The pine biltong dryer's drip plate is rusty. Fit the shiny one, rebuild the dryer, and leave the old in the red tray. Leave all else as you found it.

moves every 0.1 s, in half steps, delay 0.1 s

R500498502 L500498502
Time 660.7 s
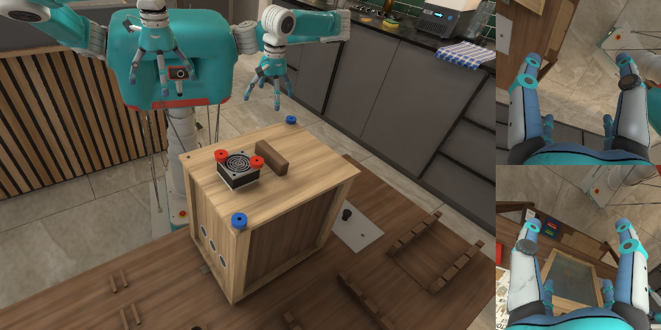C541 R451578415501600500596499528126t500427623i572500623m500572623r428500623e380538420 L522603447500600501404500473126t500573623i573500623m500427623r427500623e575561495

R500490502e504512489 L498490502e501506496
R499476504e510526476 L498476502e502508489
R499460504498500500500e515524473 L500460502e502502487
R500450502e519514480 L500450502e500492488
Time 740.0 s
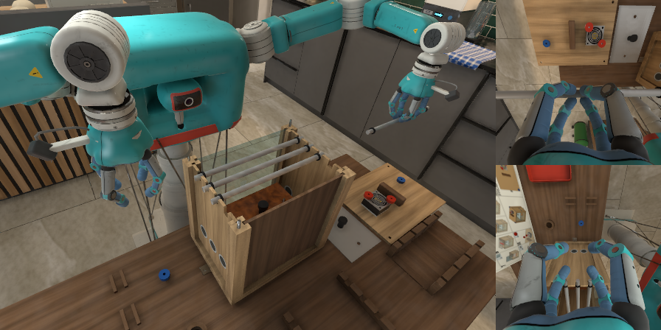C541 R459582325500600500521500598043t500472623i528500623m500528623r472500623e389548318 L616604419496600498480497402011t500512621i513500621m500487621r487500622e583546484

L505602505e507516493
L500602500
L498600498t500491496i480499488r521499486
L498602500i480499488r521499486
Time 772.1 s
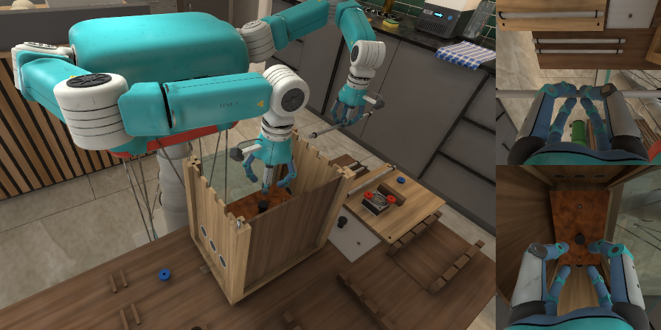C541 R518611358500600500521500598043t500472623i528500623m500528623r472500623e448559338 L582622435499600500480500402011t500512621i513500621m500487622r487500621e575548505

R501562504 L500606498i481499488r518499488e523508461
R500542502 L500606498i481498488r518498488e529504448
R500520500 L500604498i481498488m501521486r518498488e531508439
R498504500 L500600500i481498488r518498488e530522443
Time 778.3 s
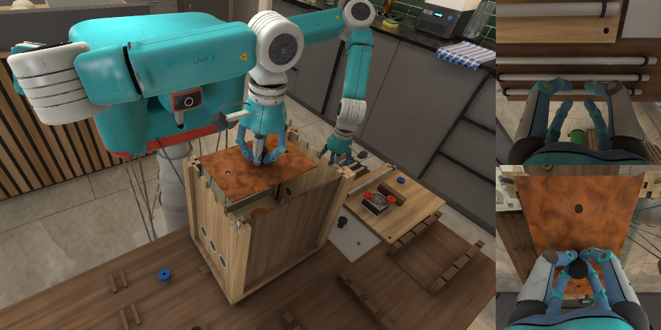C541 R506583347500600500521500598011t500489622i511500621m500514622r486500622e434544332 L582653423500600500480500402030t500522623i522500623m500478623r478500623e586553477

R418492424 L495480403
R420496426 L494488405e503504412
R420496426 L494494405e498508409
R418496426 L495502403m500499500e493512412
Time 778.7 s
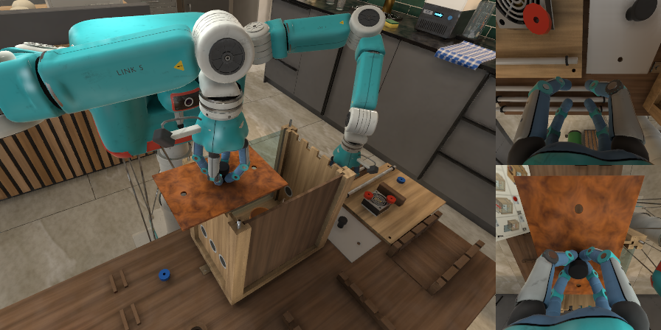C541 R489582331500600500521500598011t500489622i511500621m500514622r486500622e416546322 L581651402500600501480501402031t500522623i523500623m500478623r478500623e587554458

R418496426e420504479 L496508405
R420496426 L495510409498500500500
R420492426i470501476 L494510418
R418500426 L496510440
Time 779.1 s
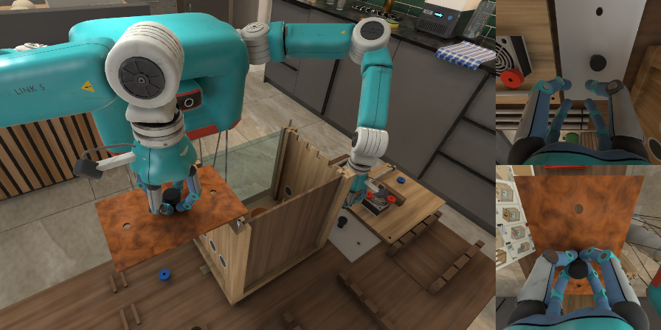C541 R471582314501600500521500598011t500489622i511500621m500514622r486500622e398548318 L580653381500600500480500402032t500522623i523500623m500477623r478500623e584560440

R420504426 L498504458
R421514428 L499502482
R423526431e441516499 L499498496500500500500
R428542435e447520500
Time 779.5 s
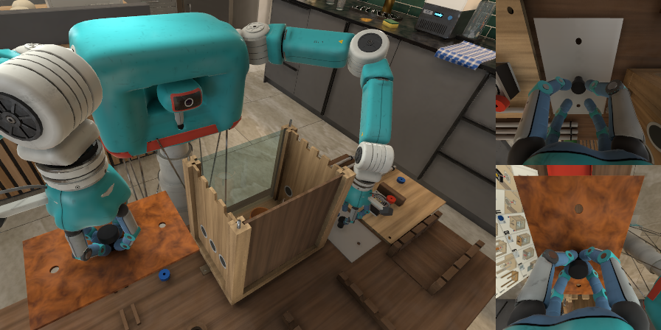C541 R456584299501600500521500598011t500489622i511500621m500514622r486500622e388550318 L579654373500600500480500402032t500522623i523500623m500477623r478500623e582562435

R433554440e451524501
R438566445500498500500
R443572450
R449580457500498498500
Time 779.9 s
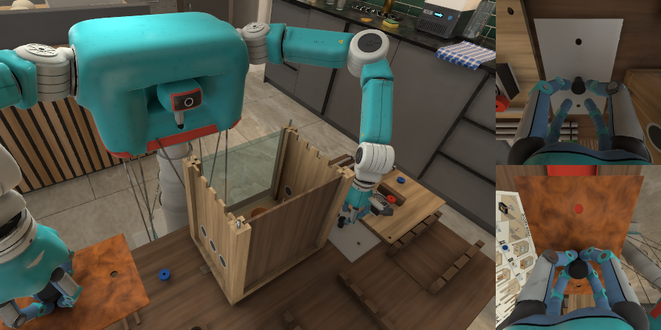C541 R441597285501600500520500598011t500489622i511500621m500514622r486500622e377556318 L579654373500600500480500402032t500522623i523500623m500477623r478500623e582562435

R453584458
R454584460500498498500t500523483i470501476m499465470r534501472
R454584460
R454584460500498500500
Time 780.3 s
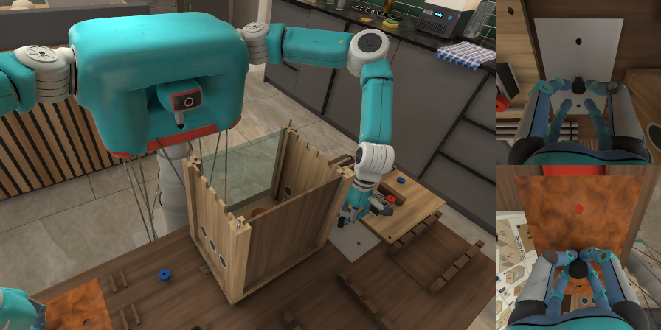C541 R429619274502600500519499598011t500489622i511500621m500514622r487500622e370567318 L579654373500600500480500402032t500522623i523500623m500477623r478500623e582562435

R455584460e496536501
R458584461500498498500e504534497
R463582466
R473578477
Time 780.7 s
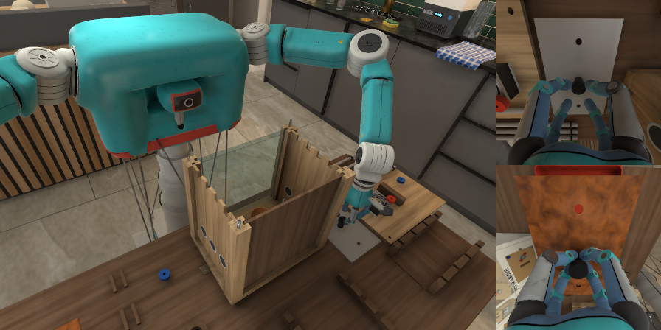C541 R420638265502600501517499598011t500489622i511500621m500514622r487500622e370575318 L579654373500600500480500402032t500522623i523500623m500477623r478500623e582562435

R481576487500500500500
R491560494
R496542499i470501477m499465470r534501472
R498518502
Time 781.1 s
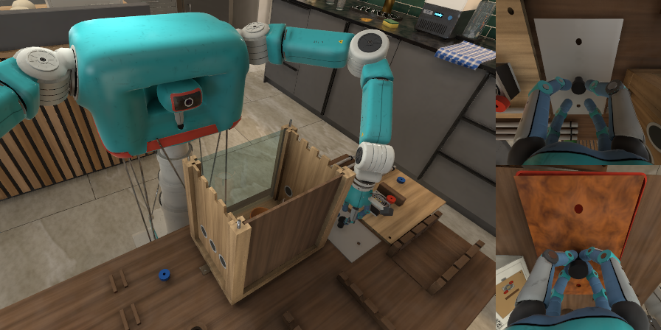C541 R416654262502600501517498598011t500489622i511500621m500514622r487500622e373583318 L579654373500600500480500402032t500522623i523500623m500477623r478500623e582562435

R500502502
hold
hold
R500494502
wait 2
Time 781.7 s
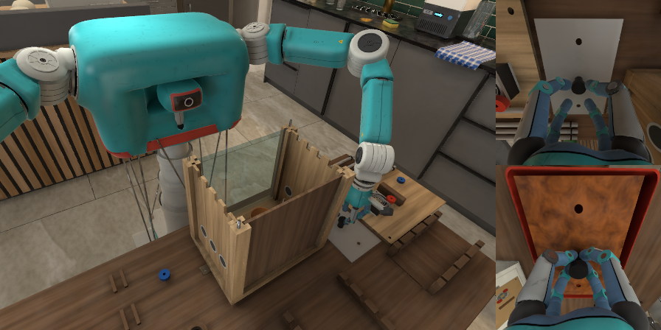C541 R416656262502600501517499598011t500489622i511500621m500514622r487500622e373583318 L579654373500600500480500402032t500522623i523500623m500477623r478500623e582562435

hold
Ri470501477m499465470r534501472
Ri470501477m499465470r534501472
R498492502i470501477m499465470r534501472
Ri470501477m499465470r534501472
Ri470501477m499465470r534501472
Ri471501477m499465469r534501472
Ri471501477m499465469r534501472
R503500506i471501478m499465470r534501472
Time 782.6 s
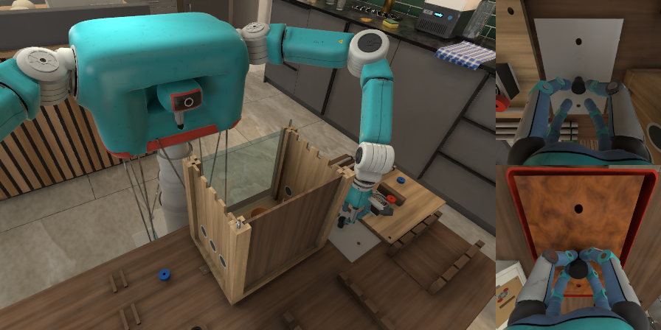C541 R416656262502600501517499598011t500489622i511500621m500514622r487500622e373583318 L579654373500600500480500402032t500522623i523500623m500477623r478500623e582562435

R509508513500502500500i471501478m499465470r534501472
R509514515i471501478m499465470r534501472
R506520509i471501478m499465470r534501472
R501522504i471501478m499465470r534501472
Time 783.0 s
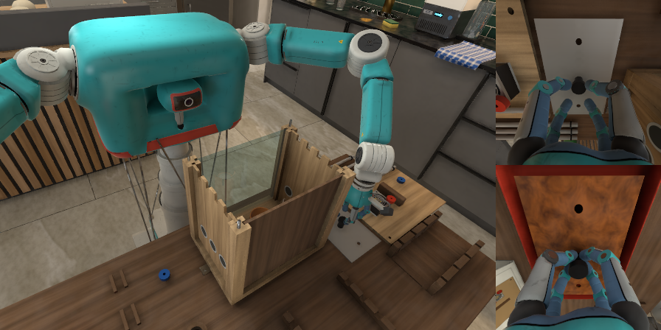C541 R418659264502600501518499598011t500489622i511500621m500514622r487500622e373584318 L579654373500600500480500402032t500522623i523500623m500477623r478500623e582562435

R500520502i471501478m499465470r534501472
R500512502i471501478m499465470r534501472
Ri471501477m499465469r534501472
R498504502i471502478m499465470r534501472
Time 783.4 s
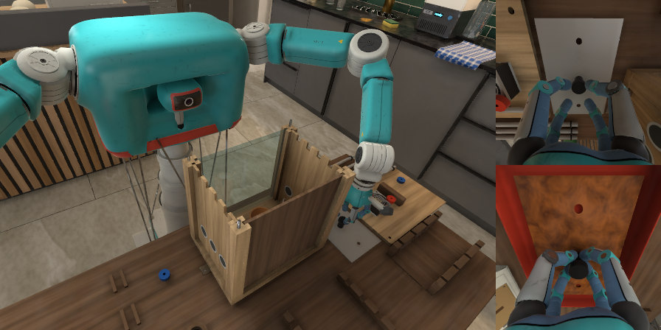C541 R418662264502600500518499598011t500489622i511500621m500513622r487500622e374587319 L579654373500600500480500402032t500522623i523500623m500477623r478500623e582562435

Ri471502478m499465470r534501472
Ri471502478m499465470r534501472
Ri471502478m499465470r534501472 L498504500t500506500i506500500m500495500r494500500
Ri471502478m499465470r534501472 L498516500
Ri471502478m499465470r534501472 L500526500
Ri471502478m499465470r534501472 L500532498i502500500
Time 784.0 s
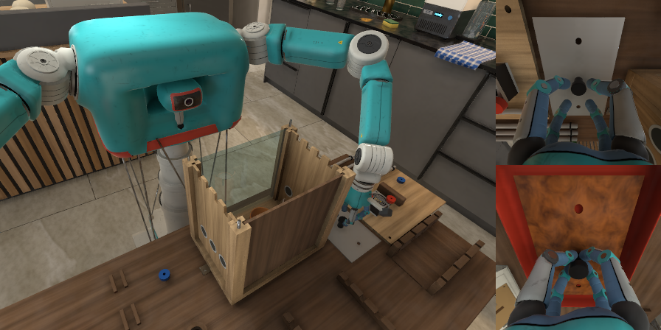C541 R418662264503600500518499598011t500489622i511500621m500513622r487500622e374587319 L579657373500600500480500402041t500527623i527500623m500474623r473500623e582564434

Ri471502478m499465470r534501472 L498532498
Ri471502478m499465470r534501472 L498526500m500499500
Ri471502478m499465470r534501472 L500518500
Ri471502478m499465470r534502472
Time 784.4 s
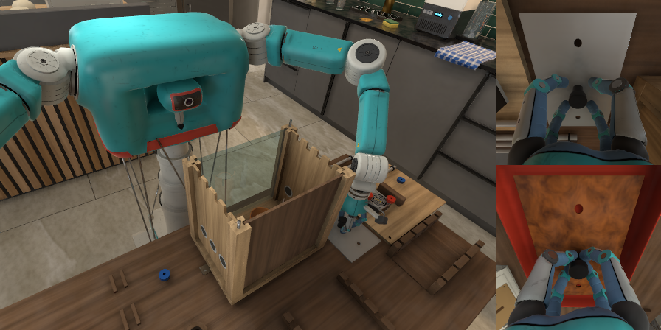C541 R418662264503600500518499598011t500489622i511500621m500513622r487500622e374587319 L579664373500600500480500402043t500528623i528500623m500472623r472500623e581568432

Ri471502478m499465470r534502472
Ri471502478m499465470r534502472
Ri471502478m499465470r534502472
Ri471502478m499465470r534502472
Ri471502478m499465470r534502472
Ri471502478m499465469r534502472
Ri471502478m499465469r534502472
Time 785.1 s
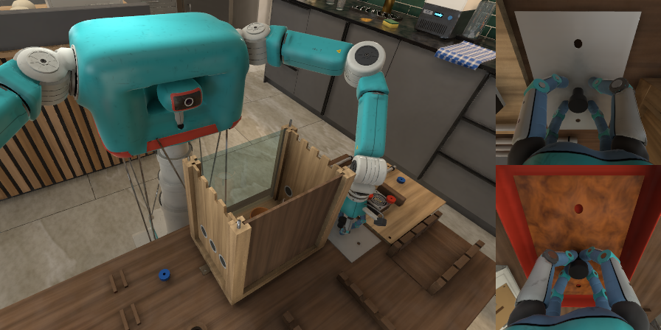C541 R418662264503600500518499598011t500489622i511500621m500513622r487500622e374587319 L579664373500600500480500402043t500528623i528500623m500472623r472500623e581568432

Ri471502478m499465469r534502472
Ri471502478m499465469r534502472
Ri471502478m499465469r534502472
Ri471502478m499465469r534502472 Lt500496500i495500500m500504500r504500500
Ri471502478m499465469r534502472 Lt500488500i487500500m500512500r512500500
Ri471502478m499465469r534502471 Lt500488500r512500500
Ri471502478m499465469r534502471 Lt500488500i487500500m500512500r513500500
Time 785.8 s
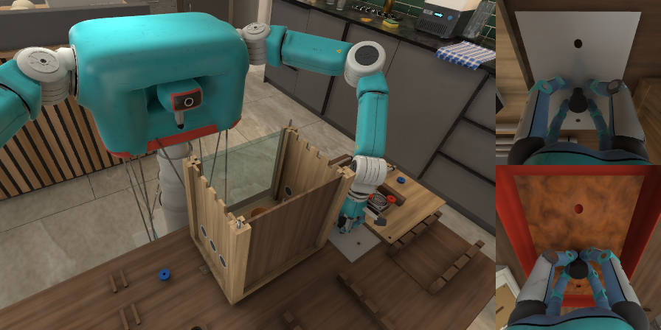C541 R418662264503600500518499598011t500489622i511500621m500513622r487500622e374587319 L579664373500600500480500402026t500519623i519500624m500480623r480500624e581568432

Ri471502478m499465469r534502472 Lt500495500i493500500m500505500r506500500
Ri471502478m499465469r534502472 Lt500495500i494500500m500505500r506500500
Ri471502478m499465469r534502472 Lt500496498i493500496m500507497r508500496
Ri471502478m499465469r534502472 L500498498t500488493i480500488m500519489r520500488
Ri471502478m499465469r534502472 L500494498t500481487i471500478m500529479r530500478
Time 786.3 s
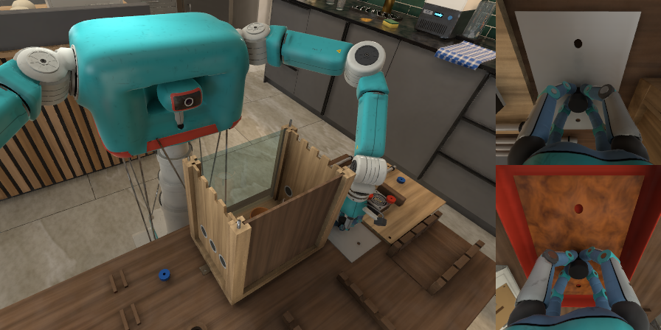C541 R418662264503600500518499598011t500489622i511500621m500513622r487500622e374587319 L579664373500600500480500402014t500513623i513500624m500485624r486500624e581568432

Ri471502478m499465469r534502472 L498480500t500479486i469500476m500531477r532500476
Ri471502478m499465469r534502472 L498464500t500478484i467500473m500532475r533500473
Ri471502478m499465469r534502472 L500458500t500477483i466500471m500534473r535500471
Ri471502479m499465469r534502472 L500460500m500534472
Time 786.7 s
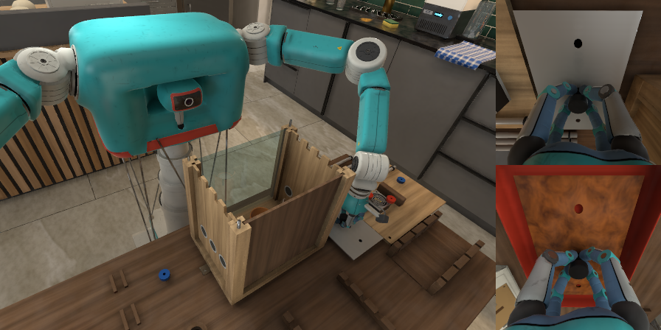C541 R418662264502600501518499598011t500489622i511500621m500513622r487500622e374587319 L579659373500600500480500402011t500511622i512500623m500486622r487500623e582565433

Ri471502479m499465469r534502472 L500472500
Ri471502479m499465469r534502472
Ri471502478m499465469r534502472 L498496500
Ri471502478m499465469r534502472
Ri471502479m499465469r534502472
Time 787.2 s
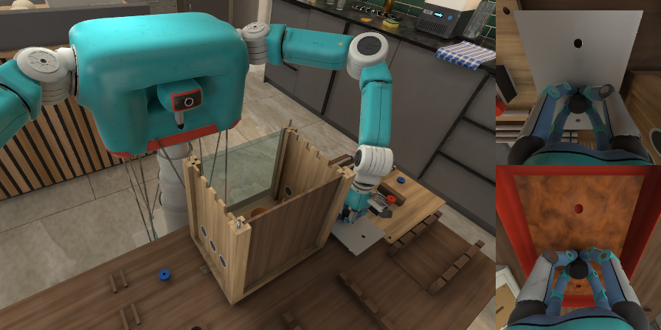C541 R418662264502600501518499598011t500489622i511500622m500513622r487500622e374587319 L579656373500600500480500402011t500511622i512500623m500486622r487500623e582563434

Ri471502479m499465469r534502472
Ri471502479m499465469r534502472
Ri471502479m499465469r534502472
R498506502t500518488i477502485m499471479r527502481 L498492500
R498502502t500507497i491501496m500489495r511501495 L498474500
R498498502t500499500i501500500m500501500r499500500 L500450502
Rt500498500i502500500m500502500r498500500 L508424509500494500500
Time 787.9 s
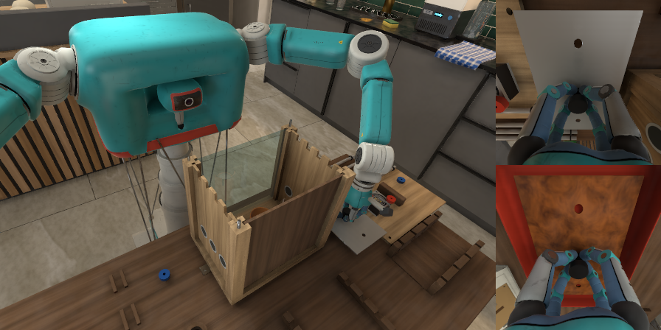C541 R418662264502600501518499598013t500488622i512500622m500514623r486500622e374587319 L579653373500600500480500402011t500511622i512500623m500486622r487500623e582562435

Rt500497499i503500499m500502499r497500499 L516408517500486500500
Rt500496500i503500500m500503500r497500500 L526400528500476500500
Rt500486500i513500500m500512500r487500500 L533402534500468500500e503450548
R498496502t500488501i512500501m500511501r490500501 L536402540500466500500e500450553
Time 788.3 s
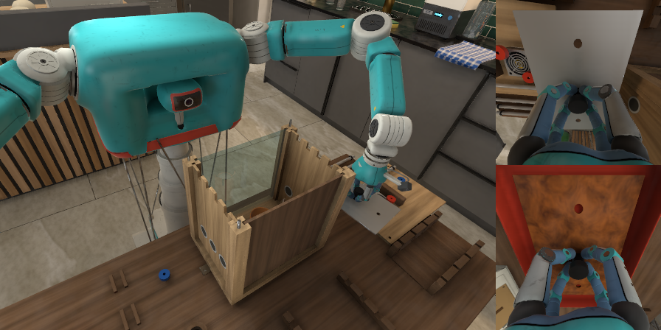C541 R418663264502600501518499598024t500482622i517500622m500519623r481500622e374587319 L585631378500600500497500400011t500511622i512500623m500486622r487500623e583550445

R498492502t500489501i510500501r492500501 L536400540500466500500e498456553
R498474502t500493501 L536400540500464500500e498464551
R501456504t500498500 L536402540500464500500e495466548
R512446520500492500500 L536402538500464500500
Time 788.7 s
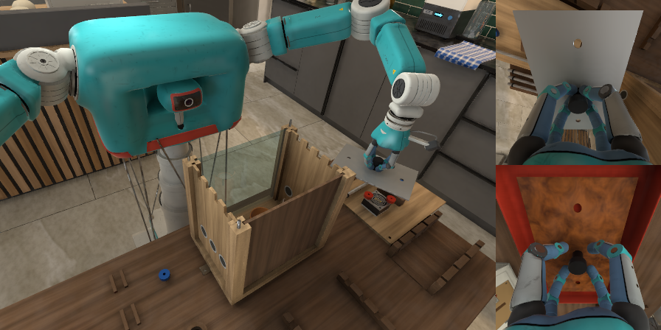C541 R418659264502600501518499598043t500471623i527500623m500527623r473500623e373586318 L592613385500600500520500402011t500511622i512500623m500486622r487500623e583543454

R524450540500482500500t500502500e482464500 L529404535500464500500
R536468560498474500500t500501500 L516410528500464500500
R545484575500466500500 L497418517500464500500
R551494582500462500500 L472432503502464500500
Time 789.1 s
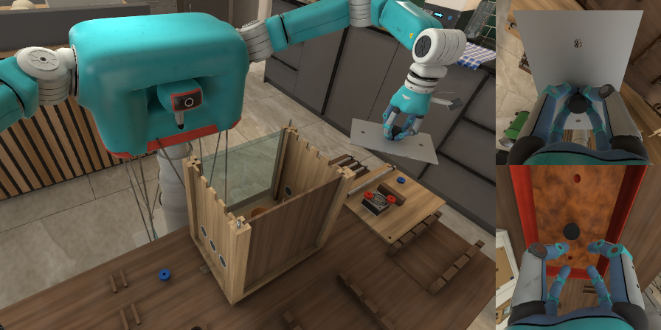C541 R426651276502600500499500600042t500472623i527500623m500528623r473500623e369578319 L597592392500600499549499413011t500511622i512500623m500486622r487500623e581536464

R551496582500462500500 L449446488502464500500
R551496582500464500500 L423464472500466500500
R551496582500464500500 L407478463500468500500e484472471
R551496582500462500500 L402488458500470500500e480470461
